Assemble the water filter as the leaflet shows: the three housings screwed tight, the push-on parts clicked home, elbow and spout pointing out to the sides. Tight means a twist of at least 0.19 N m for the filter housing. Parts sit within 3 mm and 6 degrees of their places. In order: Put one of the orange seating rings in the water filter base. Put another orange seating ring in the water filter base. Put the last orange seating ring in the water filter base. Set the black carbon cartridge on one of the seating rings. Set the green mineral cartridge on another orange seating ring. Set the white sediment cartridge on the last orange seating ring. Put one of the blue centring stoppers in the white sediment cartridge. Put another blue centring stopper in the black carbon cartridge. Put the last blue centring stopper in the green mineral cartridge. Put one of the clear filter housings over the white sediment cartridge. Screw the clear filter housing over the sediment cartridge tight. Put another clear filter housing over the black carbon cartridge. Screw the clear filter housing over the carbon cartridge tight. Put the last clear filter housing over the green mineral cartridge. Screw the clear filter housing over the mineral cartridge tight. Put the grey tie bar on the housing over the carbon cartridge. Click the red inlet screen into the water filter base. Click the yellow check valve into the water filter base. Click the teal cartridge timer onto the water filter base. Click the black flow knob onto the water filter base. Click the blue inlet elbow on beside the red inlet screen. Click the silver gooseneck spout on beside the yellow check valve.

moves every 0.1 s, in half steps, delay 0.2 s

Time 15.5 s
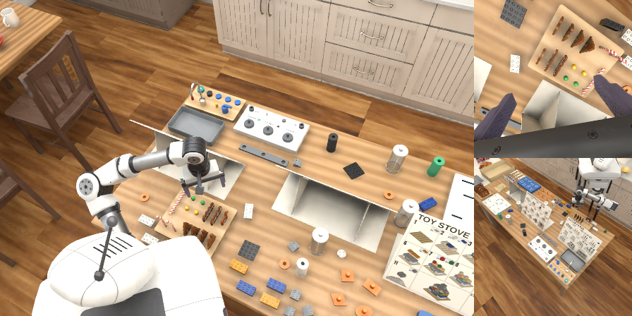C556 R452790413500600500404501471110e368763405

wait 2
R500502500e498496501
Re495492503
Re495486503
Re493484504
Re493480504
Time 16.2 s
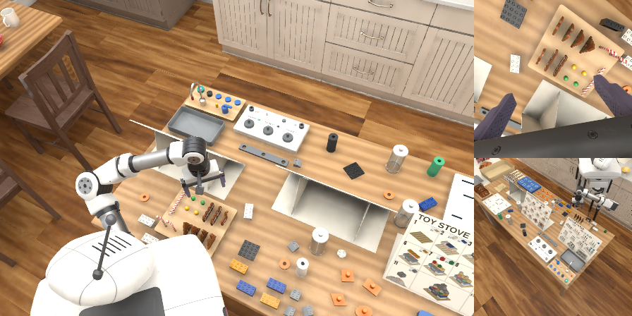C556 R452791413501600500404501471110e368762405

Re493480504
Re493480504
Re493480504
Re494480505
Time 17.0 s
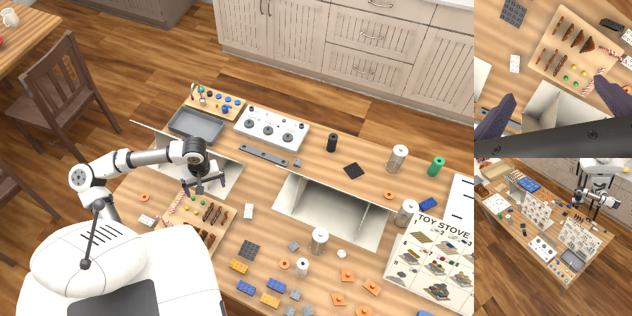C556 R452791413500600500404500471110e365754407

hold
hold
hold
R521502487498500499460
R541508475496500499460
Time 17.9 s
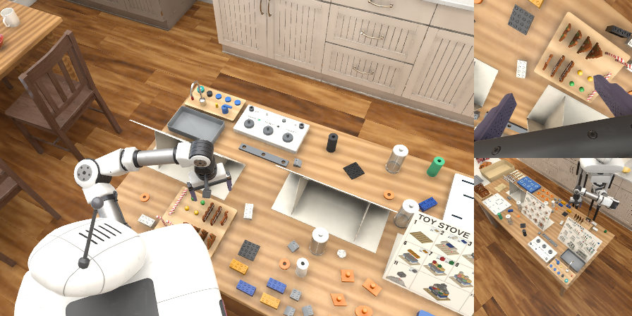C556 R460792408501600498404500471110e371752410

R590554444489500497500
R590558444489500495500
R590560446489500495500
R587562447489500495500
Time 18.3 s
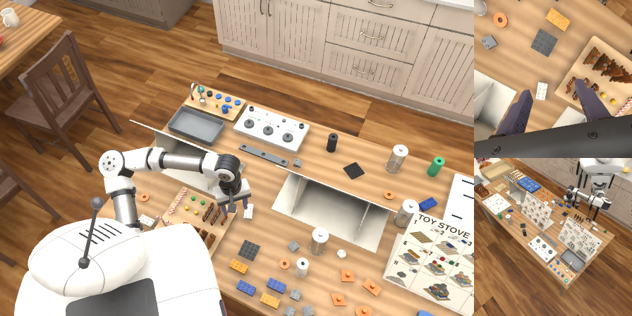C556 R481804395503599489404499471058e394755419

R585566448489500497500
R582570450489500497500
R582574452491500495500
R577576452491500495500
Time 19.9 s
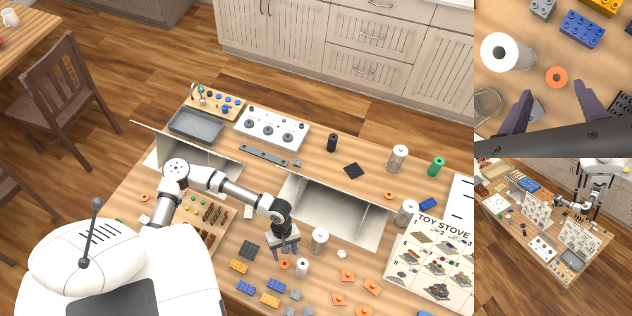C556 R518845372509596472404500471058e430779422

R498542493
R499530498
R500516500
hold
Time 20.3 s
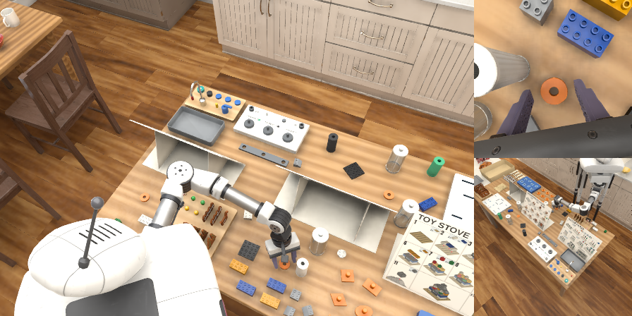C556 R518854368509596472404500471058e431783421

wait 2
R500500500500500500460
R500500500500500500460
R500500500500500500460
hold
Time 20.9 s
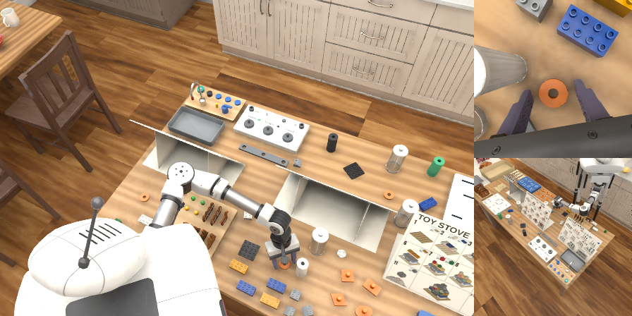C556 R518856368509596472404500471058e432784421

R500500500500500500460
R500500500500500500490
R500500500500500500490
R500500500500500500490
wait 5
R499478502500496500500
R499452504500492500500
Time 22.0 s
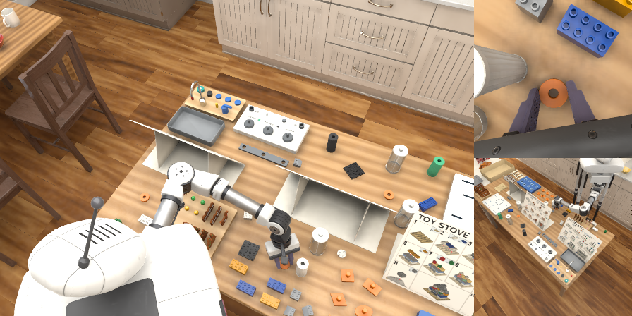C556 R518856368509596472404500471038e432784421

R488426511500480500500
R478412518500470500500
R461408532500462500500
R449414543499462502500
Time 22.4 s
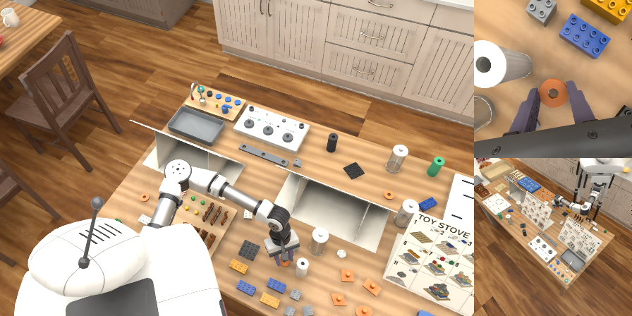C556 R517847369511596473407500464038e429779422

R439422550499462502500
R433430555500462500500
R430436558500460500500
R428440559499460502500
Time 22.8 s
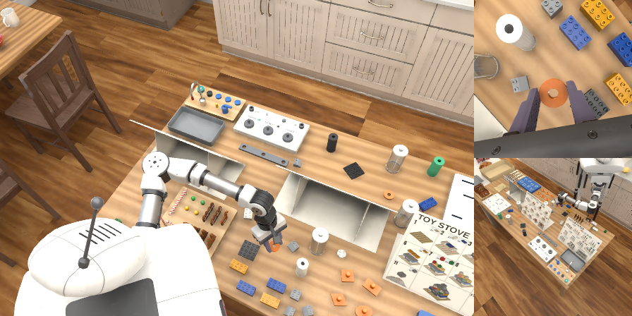C556 R505827379519596477422500438038e407766423

R424444563499462502500
R422448564500462500500
R422452564500462500500
R419456565500462500500
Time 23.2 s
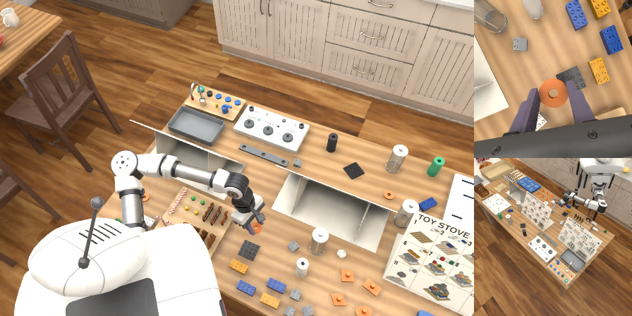C556 R490815391524596483442500418038e384759418

R419458567500460500500
R419460567499460502500
R419462567499462502500
R418464569500462500500
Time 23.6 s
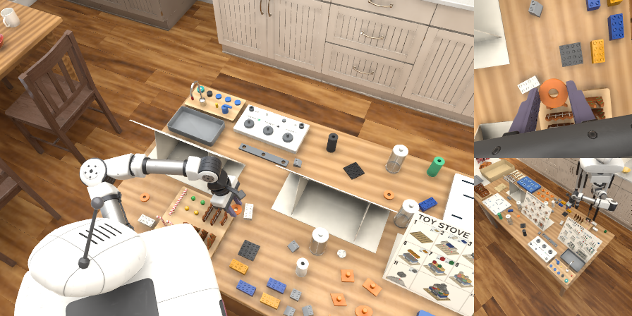C556 R475806403528595490464501407038e369757410

R416464569500462500500
R414466568500460500500
R414468570499460502500
R416470571499462502500
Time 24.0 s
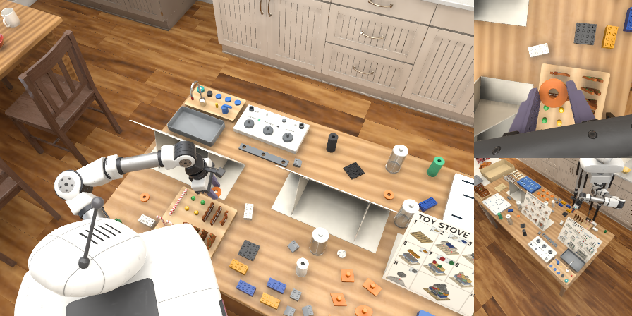C556 R456798419530595498495500400038e350754396

R416470571500462500500
R414472570502460501500
R412474569502460501500
R411474571502462501500
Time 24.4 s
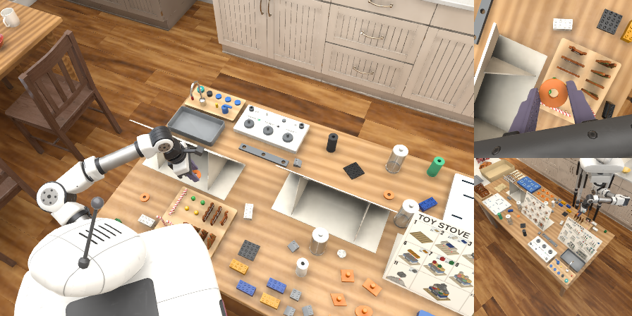C556 R440792432529595505519499402038e344753389

R411476571500462500500
R411476571499460502500
R411478571499460502500
R411480571502460501500
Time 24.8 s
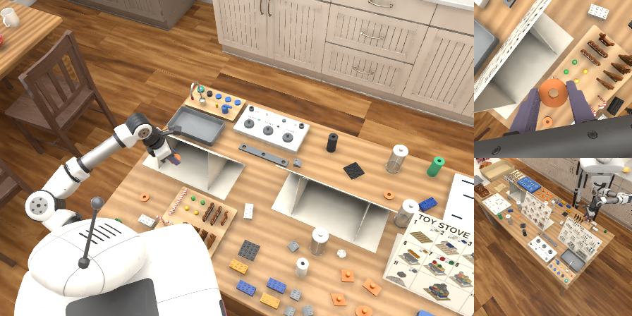C556 R422787446527595513546500411038e339751381

R411480571502462501500
R409482571502460501500
R411484571502460501500e505506512
R409486571502460501500e506518523
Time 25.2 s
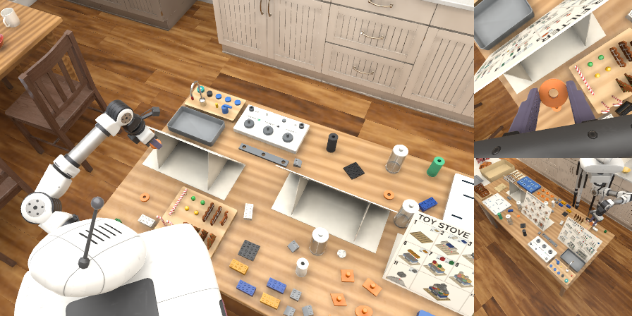C556 R401782463521596521571499430038e339748379

R409490571499462502500e513510527
R409492571499462502500e518498524
R412494569502462501500
R417500567502464501500
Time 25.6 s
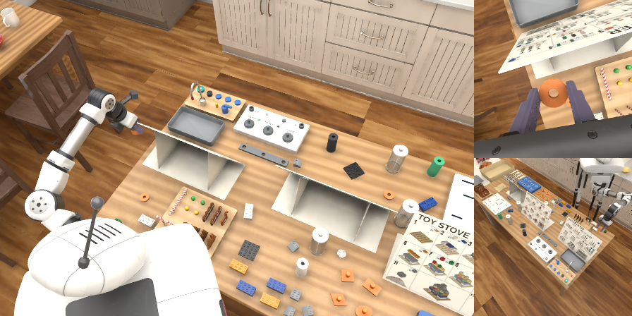C556 R382779477514596525588499453038e341750384

R434512553502470501500
R455520537501478502500
R480514519501488502500
hold
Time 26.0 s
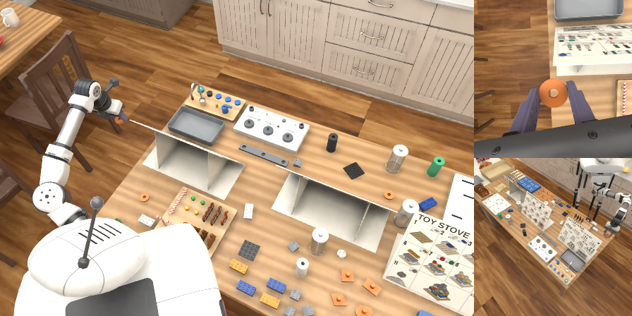C556 R367780488509596528596499473038e344750388

R500500500
hold
hold
B501501499
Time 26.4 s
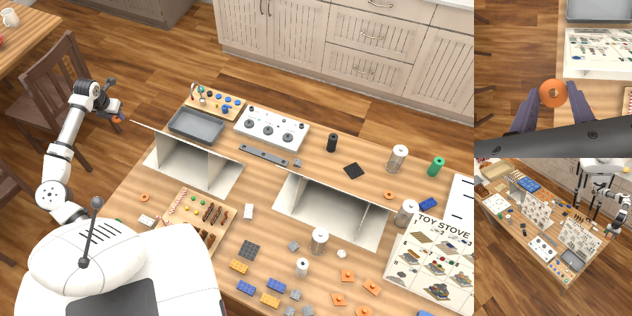C556 R364782491506596529598500478038e345750389

B501504498
B503507497
B504509495
R500500500 B505512494
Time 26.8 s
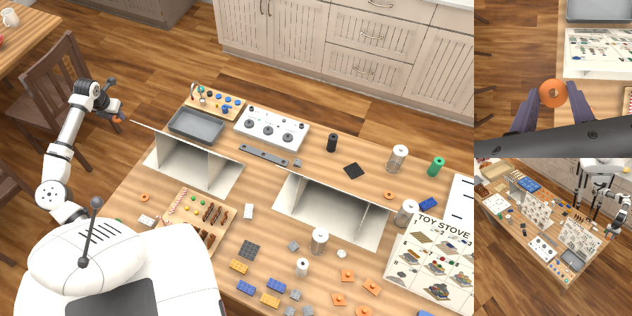C556 R364782491506596529597500477038e344750389

B506514492
B507517491
B508519489
B509522488
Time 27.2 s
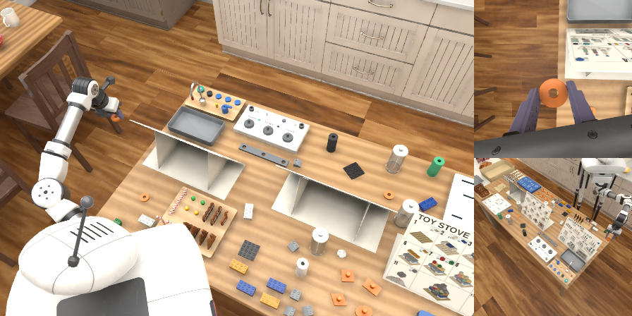C556 R363782493507596529597500476038e341750391

B511525487
B512527486
B513529484
B513531483
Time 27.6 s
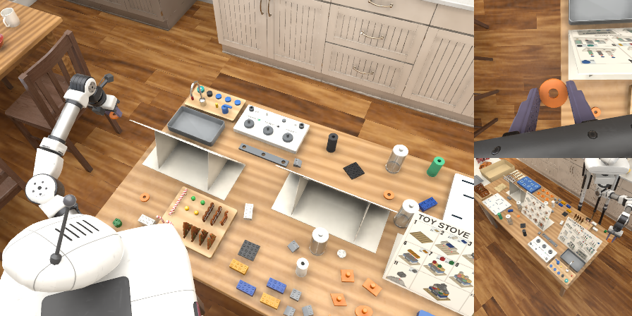C556 R360782496508596528596500472038e336750395

B514533482
B515535481
B516537480
B517538479
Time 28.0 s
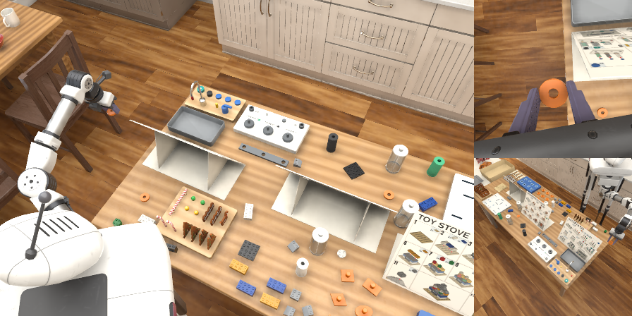C556 R357782501509596528595500467038e328750401

B518540478
B518541478
B519543477
B519544476
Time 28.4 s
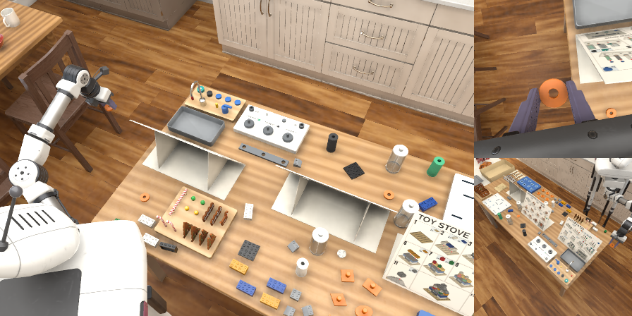C556 R353782508511596527592500461038e316750411

B520545475
B520546475
B521547475
B521547475
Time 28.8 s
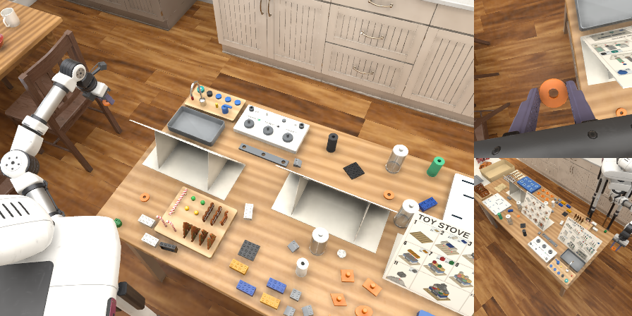C556 R350782515513596526589500455038e306750421

B521547474
B521548474
B521548474
B521548474
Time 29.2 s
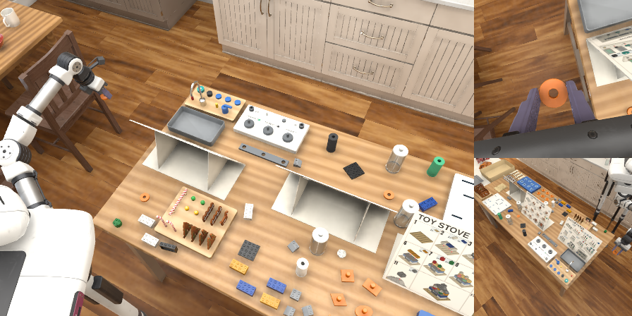C556 R346782524515596525585500448038e295750433

B521547474
B521547474
B521547474
B520547475
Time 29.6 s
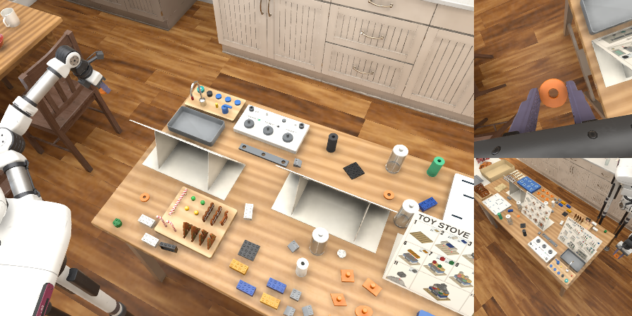C556 R344782532517596524581500442038e286750445

B520546475
B520544476
B519543476
B518542477
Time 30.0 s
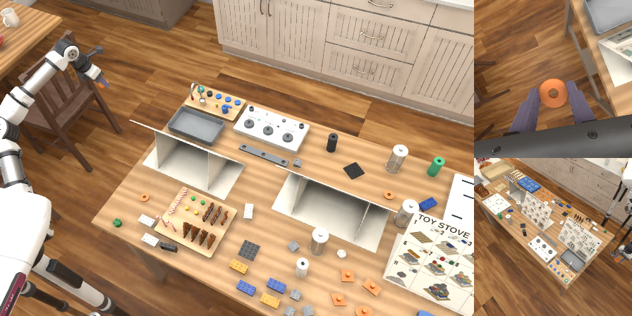C556 R342782539518596523577500437038e280750455

B518541478
B518540479
B517538480
B515536480
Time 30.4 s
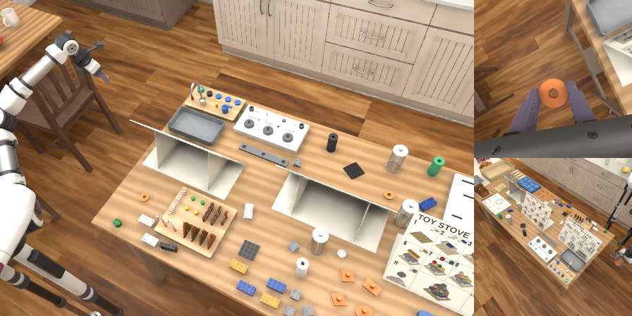C556 R341782547520596522573500432038e273750467

B514534481
B514532482
B514530484
B512528485
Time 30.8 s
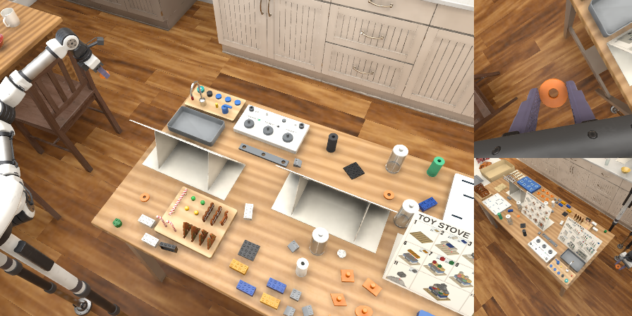C556 R340782554521596521569500427038e267750480

B511526486
B510524487
B509521489
B508519490
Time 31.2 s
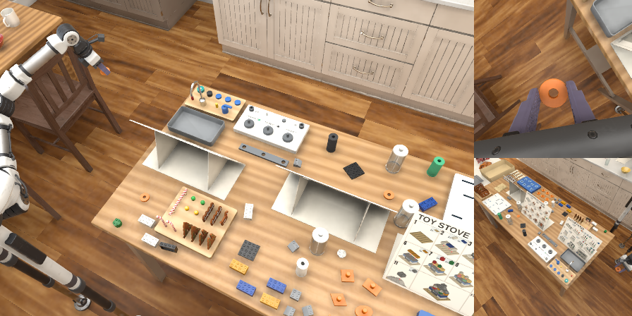C556 R340782559522596520566500425038e264750488

B507516491
B506514492
B504511494
B503508496
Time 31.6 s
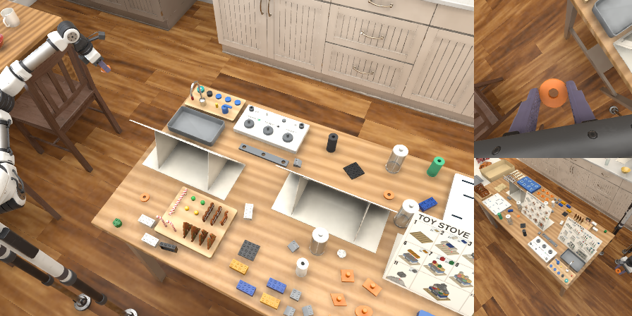C556 R340782562523596519564500423038e262750493

B502505497
hold
B501502498
B502504495
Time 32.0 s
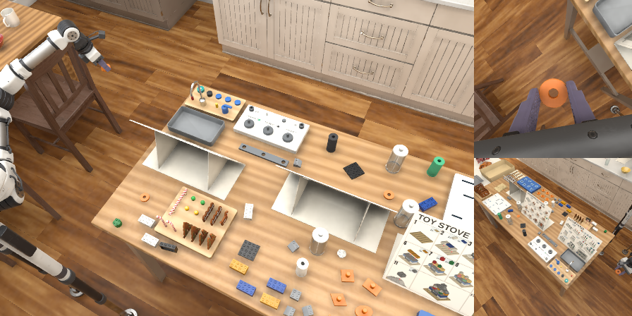C556 R340782563523596519563500422038e261750495

B504508488
B506512482
B509515476
B511519471
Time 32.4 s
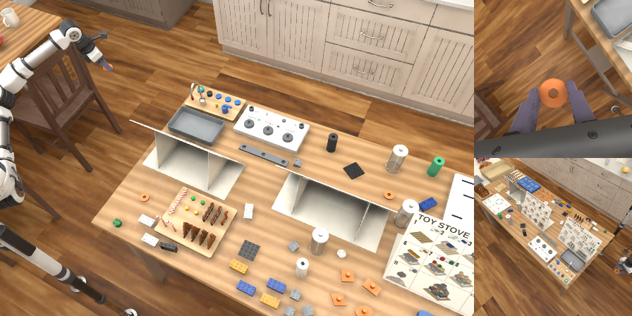C556 R344782563523596518561500420038e263750497

B513522466
B514525461
B516528456
B518531452
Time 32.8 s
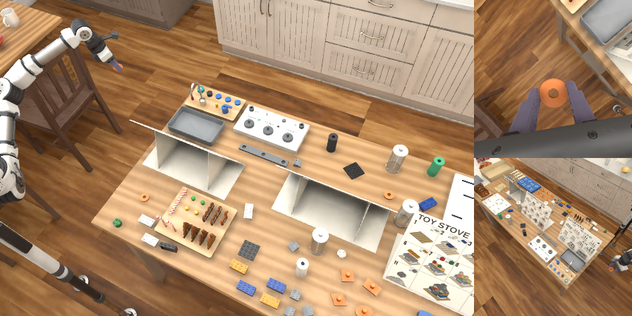C556 R357782561525596516553500415038e271750503

B520534448
B521536444
B522538440
B524540437
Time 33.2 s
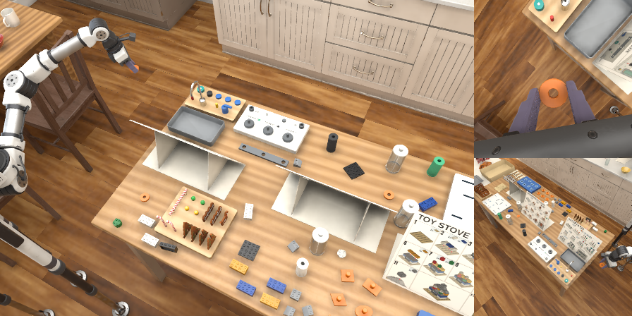C556 R377782557527596512540500408038e283750512

B525542434
B526543432
B526544430
B527544429
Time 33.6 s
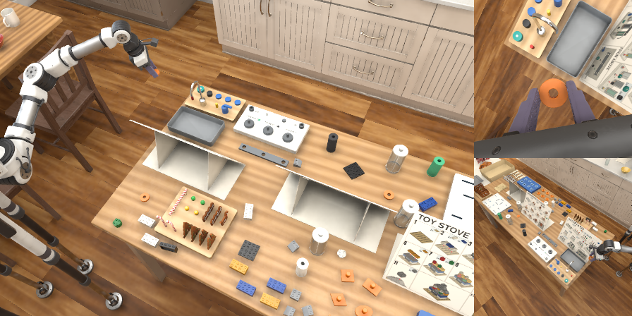C556 R397782549529596507524500403038e295750519

B528545428
B528545428
B527546428
B527545429
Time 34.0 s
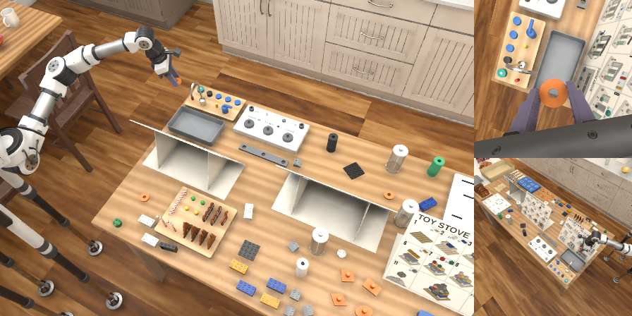C556 R422782533529596502504500400038e315750525

B527544430
B526543432
B525542434
B524541436
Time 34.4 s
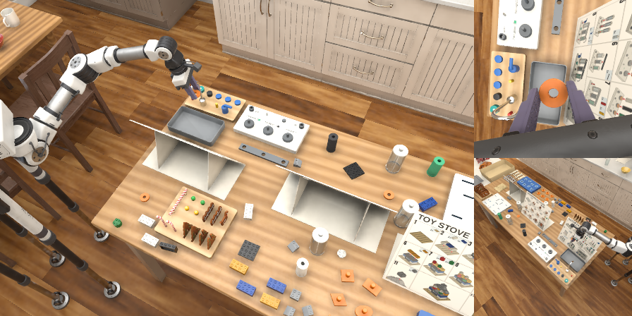C556 R442782514529596495484500401038e336750527

B523539439
B522537442
B520534446
B518532450
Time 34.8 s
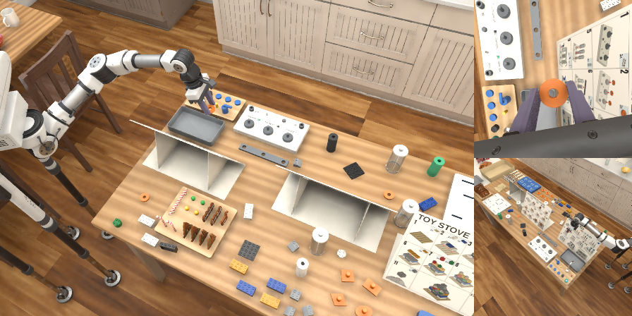C556 R458782491528596490464500407038e359750525

B517529455
B515526459
B513523464
B511520470
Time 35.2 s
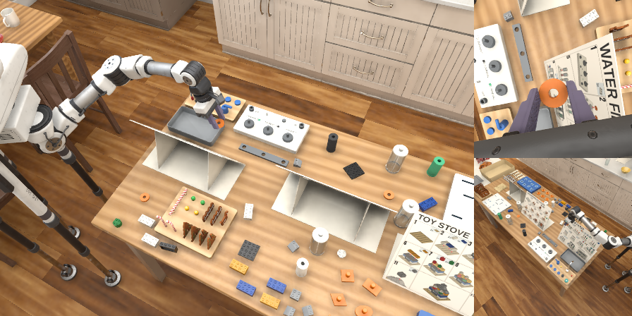C556 R465782476526596486453500412038e370750522

B509516475
B507512481
B505509486
B503506492
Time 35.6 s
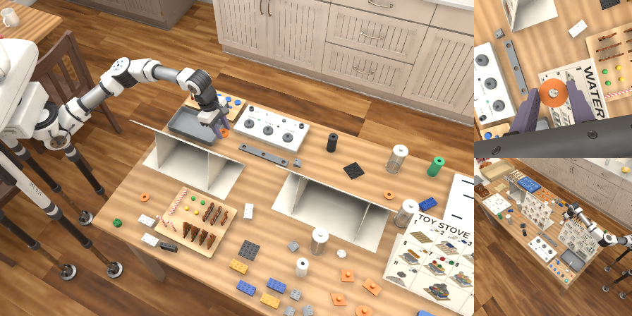C556 R468782465525596484446500416038e379750518

hold
B500502499
B500504499
B501508497
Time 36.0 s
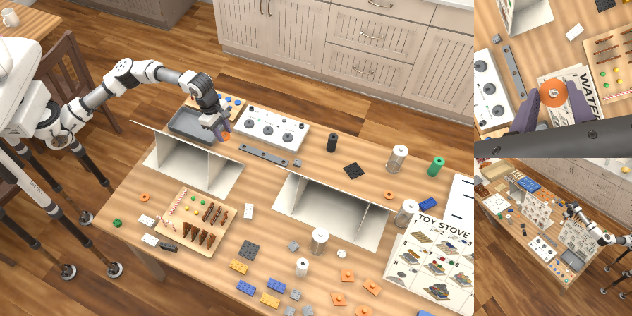C556 R469782462525596484444500417038e381750517

B502512496
B502515495
B502518494
B503521493
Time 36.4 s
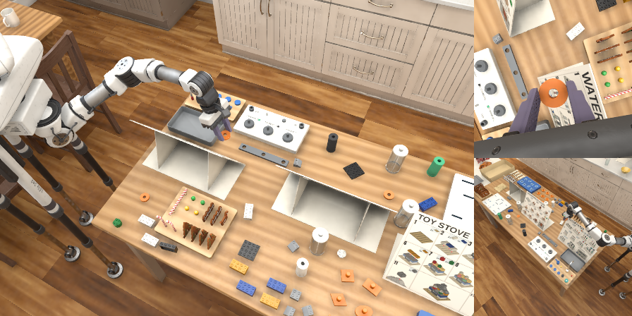C556 R470782464525596484443500418038e382750519

B504524492
B504526491
B504528490
B504531489
